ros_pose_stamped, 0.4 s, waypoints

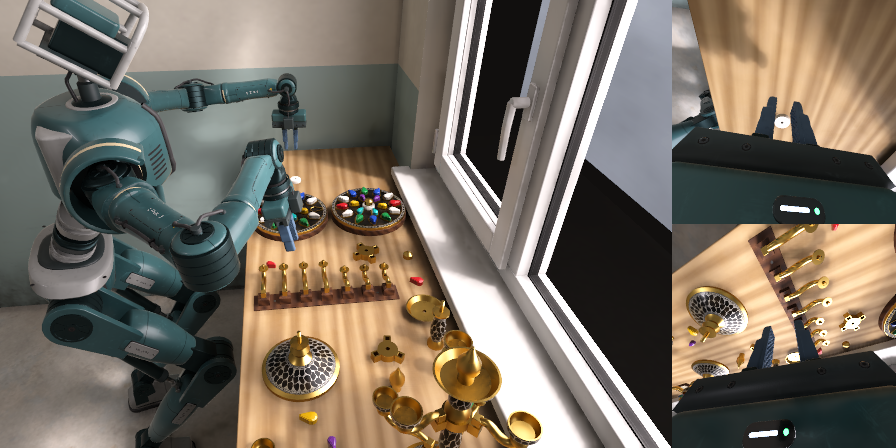R 369 -273 873, 18 -10 -98, 44 90 -1, 29. L 554 364 783, 1 -1 -100, 94 -35 1, 21. Base. Camera 158 -1090 1505, 30 76 -57, 93 -36 0
right_pose: {position: {x: 0.3692, y: -0.2729, z: 0.8726}, orientation: {x: 0.222, y: 0.969, z: -0.028, w: 0.101}}
right_gripper: {position: 0.0293}
left_pose: {position: {x: 0.5539, y: 0.3636, z: 0.7826}, orientation: {x: 0.821, y: 0.572, z: 0.002, w: 0.005}}
left_gripper: {position: 0.0210}
base: {forward: 0.0000, left: 0.0000, turn_left: 0.000}

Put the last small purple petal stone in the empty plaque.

right_pose: {position: {x: 0.3475, y: -0.4166, z: 0.8718}, orientation: {x: 0.411, y: 0.905, z: 0.011, w: 0.112}}
left_pose: {position: {x: 0.5539, y: 0.3636, z: 0.7828}, orientation: {x: 0.821, y: 0.572, z: 0.003, w: 0.005}}
base: {forward: 0.0001, left: 0.0000, turn_left: 0.000}
